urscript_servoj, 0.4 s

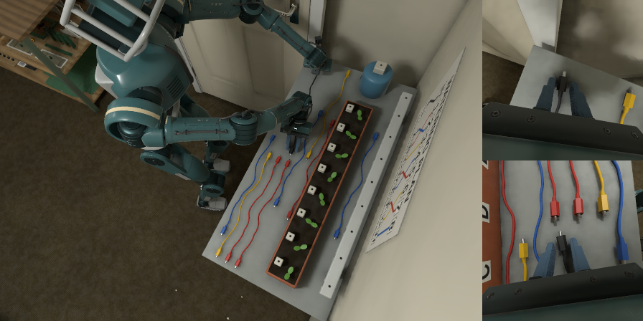R joints 78 -5 -124 47 93 -86 -19, 497 -96 815, -13 -48 -87, -96 27 0, 26. L joints 75 18 -110 47 66 -72 -63, 607 292 816, 14 48 -87, 96 -27 1, 26. Torso joints 445. Base. Camera 495 -650 2026, -15 37 -92, 99 8 -13
servoj([1.3697, -0.0826, -2.1558, 0.8259, 1.6266, -1.5065, -0.3376]) # right
rq_move(194) # right
servoj([1.3047, 0.3172, -1.9239, 0.8202, 1.1496, -1.2612, -1.1050]) # left
rq_move(194) # left
set_torso([0.445])
set_base([0.000, 0.000, 0.0000])

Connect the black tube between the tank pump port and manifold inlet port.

servoj([1.3630, -0.0888, -2.1597, 0.8119, 1.6244, -1.5106, -0.3425]) # right
rq_move(255) # right
servoj([1.3017, 0.3102, -1.9250, 0.8054, 1.1489, -1.2614, -1.1105]) # left
rq_move(255) # left
